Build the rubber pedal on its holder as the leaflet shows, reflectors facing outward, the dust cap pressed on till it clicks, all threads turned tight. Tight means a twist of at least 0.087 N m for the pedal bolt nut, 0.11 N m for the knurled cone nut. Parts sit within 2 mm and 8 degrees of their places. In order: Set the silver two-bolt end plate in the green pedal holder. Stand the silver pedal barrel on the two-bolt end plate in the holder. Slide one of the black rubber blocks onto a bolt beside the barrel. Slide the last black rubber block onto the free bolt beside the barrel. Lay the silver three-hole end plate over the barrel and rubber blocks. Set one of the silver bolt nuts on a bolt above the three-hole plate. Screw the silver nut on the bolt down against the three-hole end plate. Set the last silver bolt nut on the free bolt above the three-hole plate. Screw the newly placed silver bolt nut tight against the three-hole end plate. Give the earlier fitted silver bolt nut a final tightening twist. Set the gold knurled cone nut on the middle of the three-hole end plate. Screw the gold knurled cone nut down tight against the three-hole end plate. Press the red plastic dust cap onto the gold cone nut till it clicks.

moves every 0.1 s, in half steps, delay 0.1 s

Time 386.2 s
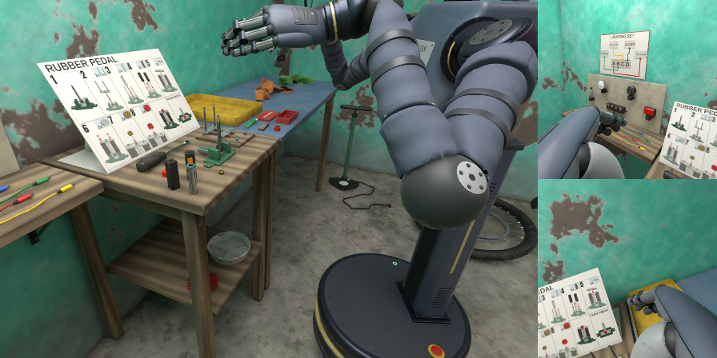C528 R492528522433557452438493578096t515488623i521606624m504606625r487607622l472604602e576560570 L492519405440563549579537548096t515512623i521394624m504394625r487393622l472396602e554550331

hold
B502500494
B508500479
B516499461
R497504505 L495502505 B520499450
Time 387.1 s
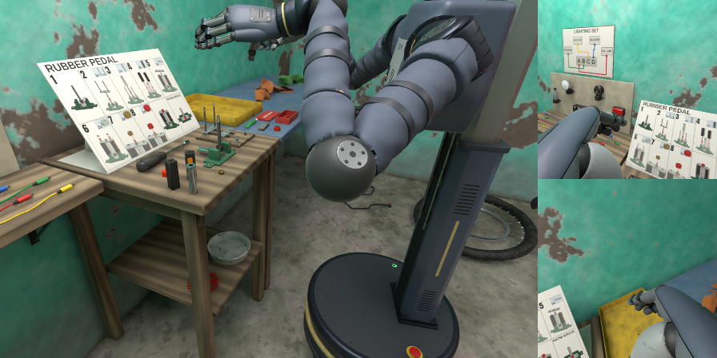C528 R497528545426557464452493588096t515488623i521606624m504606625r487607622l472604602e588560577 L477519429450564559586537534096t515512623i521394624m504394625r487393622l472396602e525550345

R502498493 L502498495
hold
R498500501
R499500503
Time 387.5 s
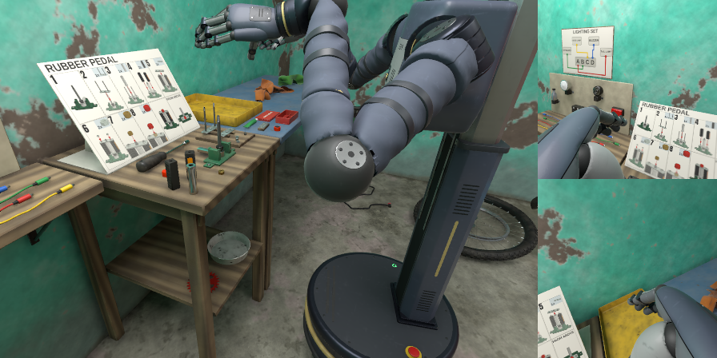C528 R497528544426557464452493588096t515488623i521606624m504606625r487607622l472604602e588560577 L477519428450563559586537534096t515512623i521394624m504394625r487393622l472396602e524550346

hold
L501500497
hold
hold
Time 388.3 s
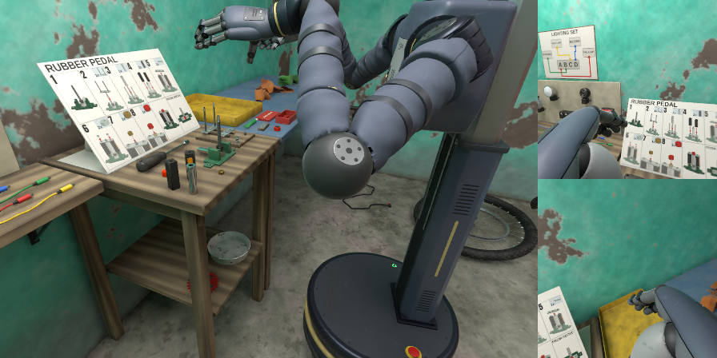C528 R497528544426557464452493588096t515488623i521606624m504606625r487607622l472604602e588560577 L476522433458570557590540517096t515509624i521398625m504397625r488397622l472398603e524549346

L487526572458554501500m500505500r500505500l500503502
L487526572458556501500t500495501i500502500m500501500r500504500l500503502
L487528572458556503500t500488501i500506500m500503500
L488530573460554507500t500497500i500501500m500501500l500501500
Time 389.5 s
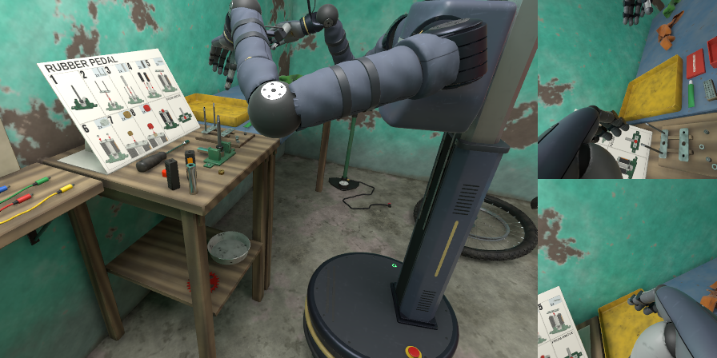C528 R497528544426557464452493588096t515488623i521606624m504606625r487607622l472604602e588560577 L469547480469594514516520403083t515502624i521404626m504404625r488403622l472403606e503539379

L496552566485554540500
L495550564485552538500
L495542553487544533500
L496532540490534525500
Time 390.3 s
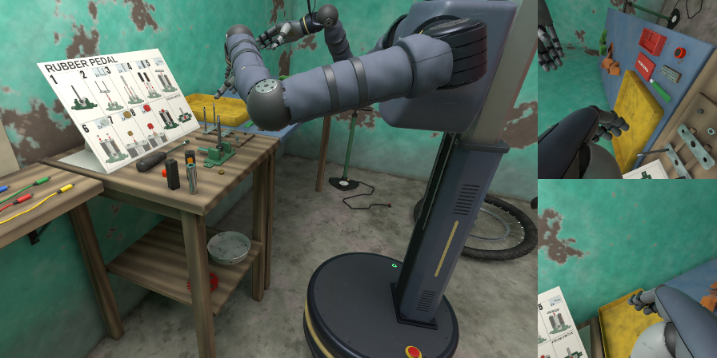C528 R497528544426557464452493588096t515488623i521606624m504606625r487607622l472604602e588560577 L466561499444580523461499408084t515503624i521404626m504404625r488403622l472403606e501541393

L491514505507500512500
L483532511512500525500
L479544512516500535500
L476548516518500542500
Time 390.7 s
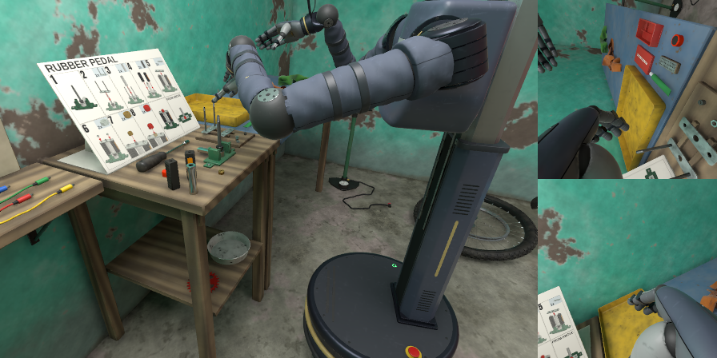C528 R497528544426557464452493588096t515488623i521606624m504606625r487607622l472604602e588560577 L463565501435570528461500408084t515503624i521404626m504404625r488403622l472403606e503545392

L475552518518500542500
L473548519518500540500
L472542517515500533500
L472536515510500526500
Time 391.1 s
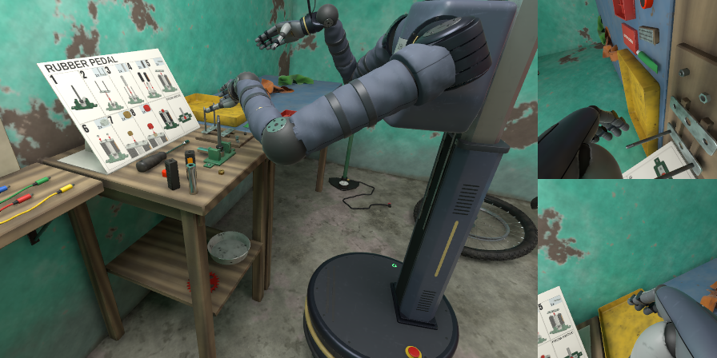C528 R497528544426557464452493588096t515488623i521606624m504606625r487607622l472604602e588560577 L457575505417544535461500408084t515503624i521404626m504404625r488403622l472403606e509558391

L471528513506500517500
L473520513504500509500
L474518510502500506500
L478514511501500504500
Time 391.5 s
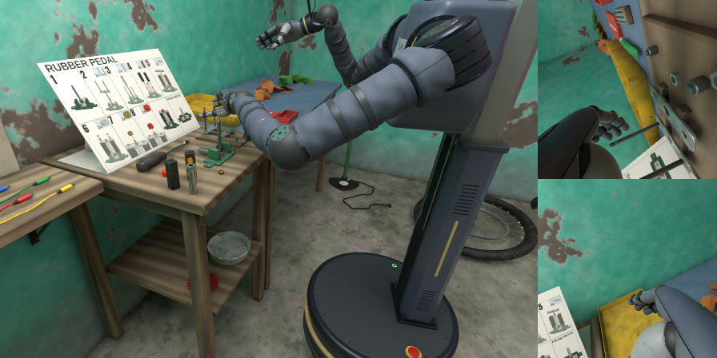C528 R497528544426557464452493588096t515488623i521606624m504606625r487607622l472604602e588560577 L450580508413532537461500408084t515503624i521404626m504404625r488403622l472403606e511563395

L487508505
L496502500501500502500
hold
hold
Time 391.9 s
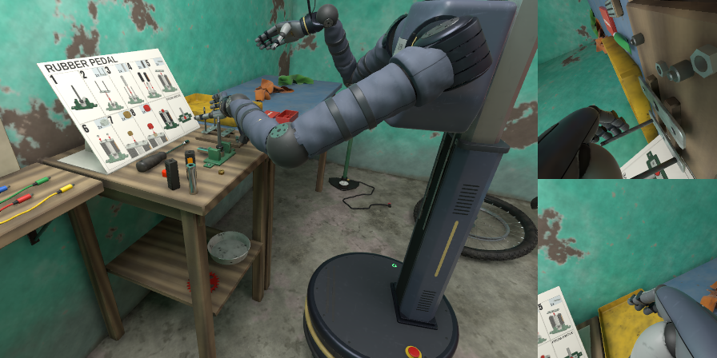C528 R497528544426557464452493588096t515488623i521606624m504606625r487607622l472604602e588560577 L448581509412531537461500408084t515503624i521404626m504404625r488403622l472403606e511563396

Lt500496500i500503500m500504500r500504500l500501501
Lt500495500i500504500m500505500r500505500l500502501
Lt500495500m500505500r500505500l500503501
Lt500495500i500503500m500505500r500505500l500505502
Lt500495500i500504500m500505500r500505500l500503501
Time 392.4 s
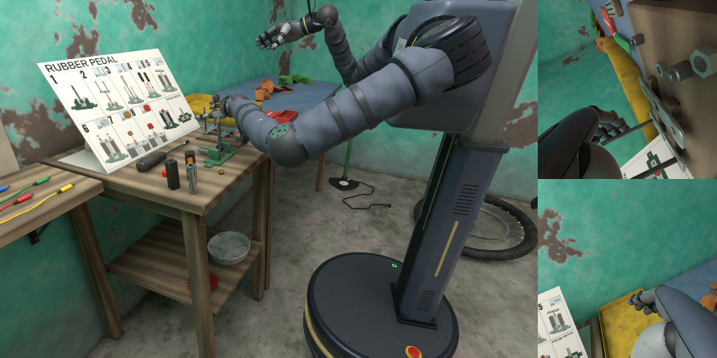C528 R497528544426557464452493588096t515488623i521606624m504606625r487607622l472604602e588560577 L448581509412531537461500408075t515498624i521407626m504408625r488408622l472405607e511563396

Lt500495500m500505500r500505500l500508502
Lt500496500i500504500m500505500r500505500l500507501
Lt500496500i500504500m500505500r500505500l500506500
Lt500496500i500504500m500505500r500505500l500504500
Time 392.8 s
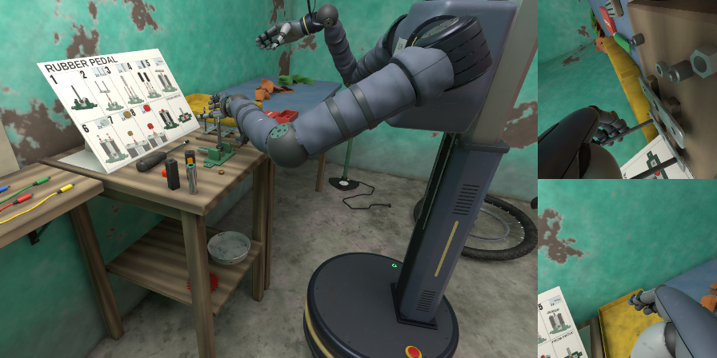C528 R497528544426557464452493588096t515488623i521606624m504606625r487607622l472604602e588560577 L448581509412531537461500408064t515492624i521412626m504415625r488414621l472414609e511563396

Lt500496500i500504500m500505500r500505500l500505500
Lt500496500i500504500m500505500r500505500l500505500
Lt500496500i500504500m500505500r500505500l500505500
Lt500496500i500504500m500505500r500505500l500505500
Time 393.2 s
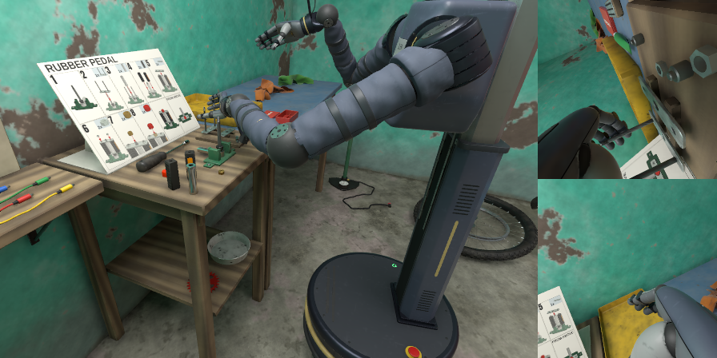C528 R497528544426557464452493588096t515488623i521606624m504606625r487607622l472604602e588560577 L448581509412531537461500408052t515487624i521418626m504422625r488421622l472421609e511563396

Lt500496500i500505500m500505500r500505500l500505500
Lt500501500i500505500m500505500r500505500l500505500
Lt500501500i500500499m500505500r500505500l500505500
Li500499500m500505500r500505500l500505500
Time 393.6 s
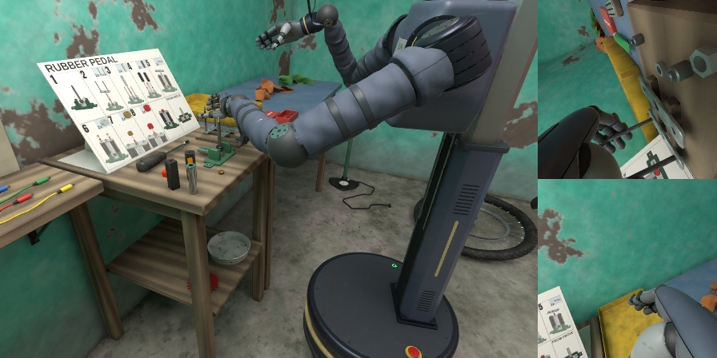C528 R497528544426557464452493588096t515488623i521606624m504606625r487607622l472604602e588560577 L448581509412531537461500408046t515485624i521422626m504428625r488427622l472427609e511563396

Lm500505500r500505500l500505500
Lm500505500r500505500l500505500
Lm500505500r500499500l500505500
Lm500505500r500498500l500506500
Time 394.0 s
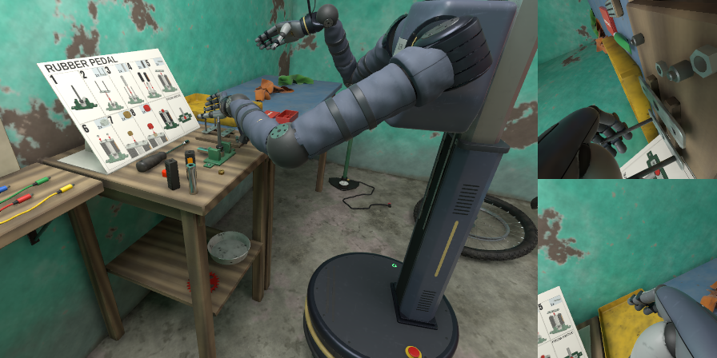C528 R497528544426557464452493588096t515488623i521606624m504606625r487607622l472604602e588560577 L448581509412531537461500408044t515487624i521420626m504434625r488433622l472433609e511563396

Lm500502500l500506500
Lt500491499i500504499m500501499r500501500l501495500
Lt500485498i500507499m500501499
Lt501481497i500509499m500503498r500502499
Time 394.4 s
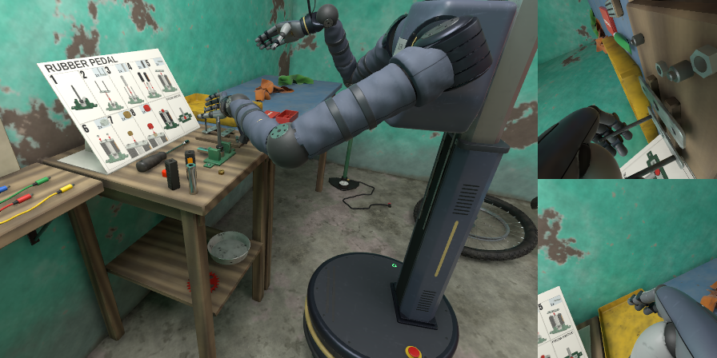C528 R497528544426557464452493588096t515488623i521606624m504606625r487607622l472604602e588560577 L448581509412531537461500408040t515485624i521422625m504438625r488431622l472438609e511563396

Lt501486498i500508499r500502499l500498500
Lt501486498i500511499m500505499l500502500
hold
Lm500503500
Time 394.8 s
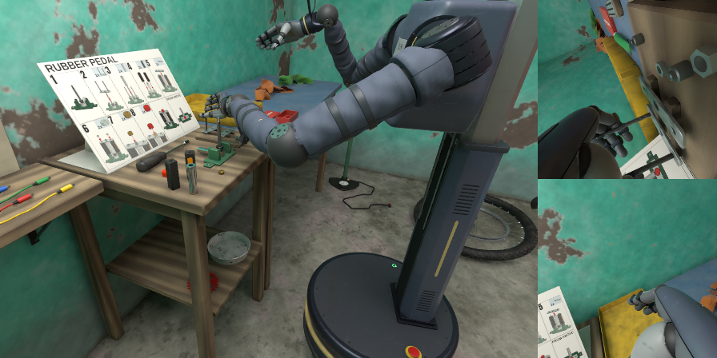C528 R497528544426557464452493588096t515488623i521606624m504606625r487607622l472604602e588560577 L448581509412531537461500408031t515479624i521424625m504441624r488434621l473433609e511563396

L500496500t502485497
L500478500
L502456495
L507442474500496500500
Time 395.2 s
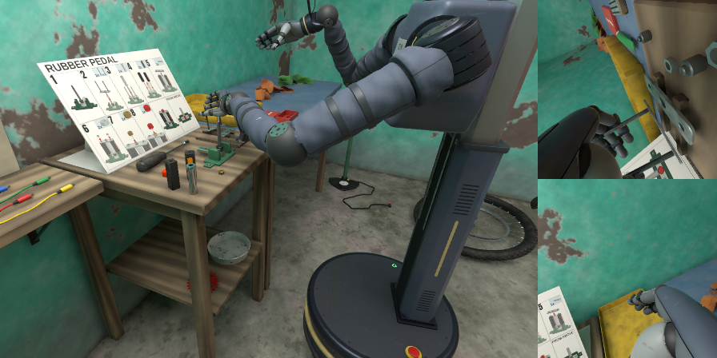C528 R497528544426557464452493588096t515488623i521606624m504606625r487607622l472604602e588560577 L448578509412530537461500408029t516478624i521427625m504441624r488434621l473434609e511562396

L515436449499492498500
L520438430499490498500
L522444419499488498500
L523450414499488498500
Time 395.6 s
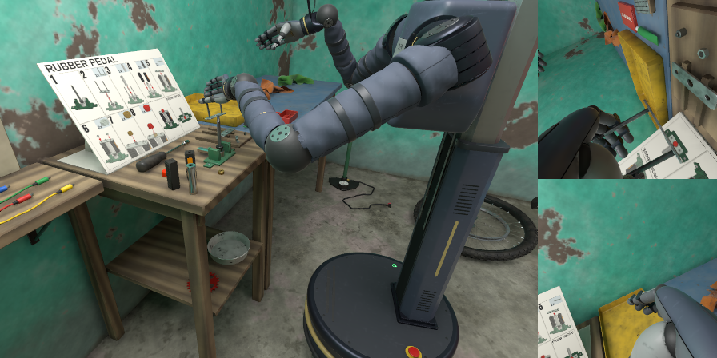C528 R497528544426557464452493588096t515488623i521606624m504606625r487607622l472604602e588560577 L451565496411531532467500406029t516478624i521427625m504441624r488434621l473434609e510560387

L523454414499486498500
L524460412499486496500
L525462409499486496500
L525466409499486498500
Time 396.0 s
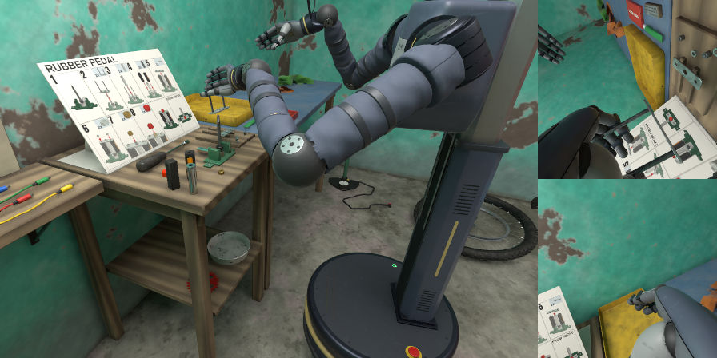C528 R497528544426557464452493588096t515488623i521606624m504606625r487607622l472604602e588560577 L456555477408533523476500403029t516478624i521427625m504441624r488434621l473434609e514559372

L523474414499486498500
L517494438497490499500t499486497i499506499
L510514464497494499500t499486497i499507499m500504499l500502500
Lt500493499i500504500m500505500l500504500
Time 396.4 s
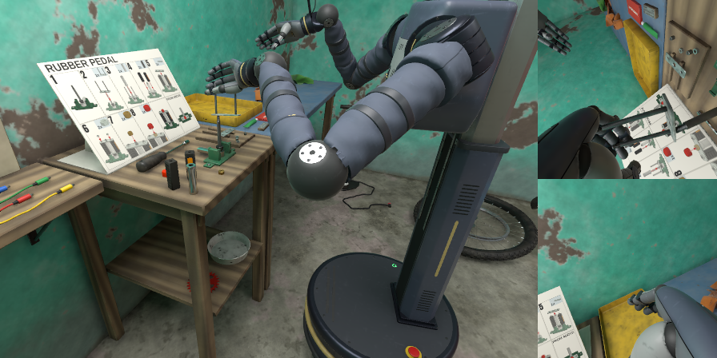C528 R497528544426557464452493588096t515488623i521606624m504606625r487607622l472604602e588560577 L461552461407534515484499401013t516466621i521433624m504443624r488434621l473434609e519557358

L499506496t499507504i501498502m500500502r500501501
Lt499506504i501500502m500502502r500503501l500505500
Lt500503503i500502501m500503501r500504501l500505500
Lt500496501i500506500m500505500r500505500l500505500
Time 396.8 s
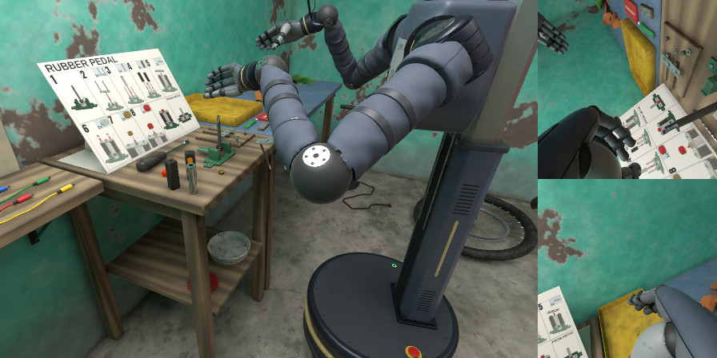C528 R497528544426557464452493588096t515488623i521606624m504606625r487607622l472604602e588560577 L461553459407534514485499401014t515469624i521434626m504446626r488436622l473440609e521558356

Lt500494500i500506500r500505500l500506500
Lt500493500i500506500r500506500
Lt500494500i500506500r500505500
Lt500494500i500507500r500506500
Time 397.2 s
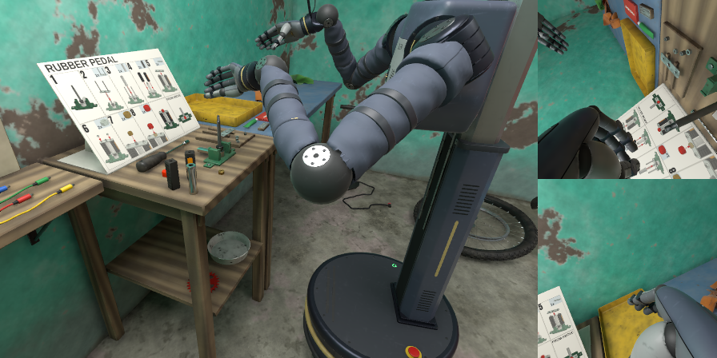C528 R497528544426557464452493588096t515488623i521606624m504606625r487607622l472604602e588560577 L461553459407535514485499401001t515462625i521441626m504450625r488443622l472447609e521558356

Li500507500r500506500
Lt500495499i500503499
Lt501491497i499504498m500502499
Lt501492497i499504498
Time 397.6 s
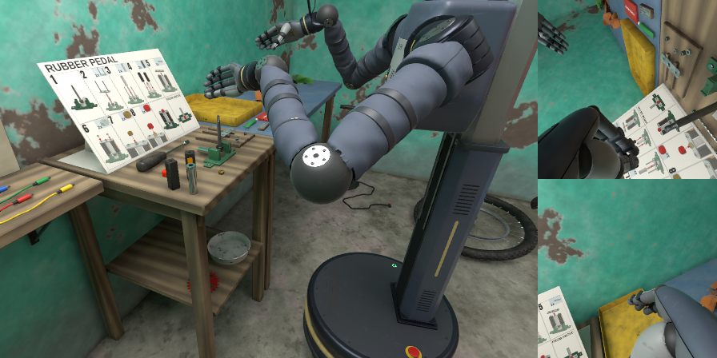C528 R497528544426557464452493588096t515488623i521606624m504606625r487607622l472604602e588560577 L461553459407535514485499401000t515458625i521448626m504449626r488449622l472447609e521558356

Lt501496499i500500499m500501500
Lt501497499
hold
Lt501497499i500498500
